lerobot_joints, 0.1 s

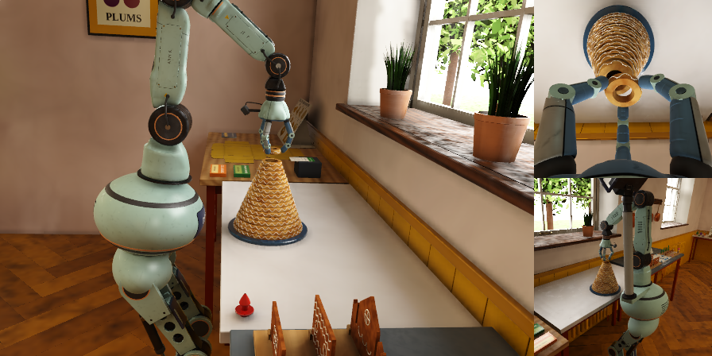R joints 1 -10 132 1 51 -62, 289 -2 1070, 0 1 -100, 50 87 1, 48, tips 0 -31 146, 28 16 146, -28 17 146. Torso joints 289. Base. Camera 134 -1335 1359, 10 96 -28, 99 -9 5
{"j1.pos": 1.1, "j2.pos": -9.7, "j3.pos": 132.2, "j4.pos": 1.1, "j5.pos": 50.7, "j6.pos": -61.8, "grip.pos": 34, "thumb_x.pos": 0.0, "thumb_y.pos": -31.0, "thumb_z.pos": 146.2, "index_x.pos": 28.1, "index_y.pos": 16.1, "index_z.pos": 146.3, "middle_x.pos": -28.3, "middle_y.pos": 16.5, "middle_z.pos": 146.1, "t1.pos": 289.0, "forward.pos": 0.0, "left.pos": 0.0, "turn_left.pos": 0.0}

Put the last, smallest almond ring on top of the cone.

{"j1.pos": 3.1, "j2.pos": -7.9, "j3.pos": 133.9, "j4.pos": 0.6, "j5.pos": 47.2, "j6.pos": -63.5, "grip.pos": 24, "thumb_x.pos": 0.0, "thumb_y.pos": -20.8, "thumb_z.pos": 143.0, "index_x.pos": 14.0, "index_y.pos": 8.0, "index_z.pos": 141.1, "middle_x.pos": -15.5, "middle_y.pos": 9.2, "middle_z.pos": 141.8, "t1.pos": 289.0, "forward.pos": -0.1, "left.pos": -0.2, "turn_left.pos": 0.0}
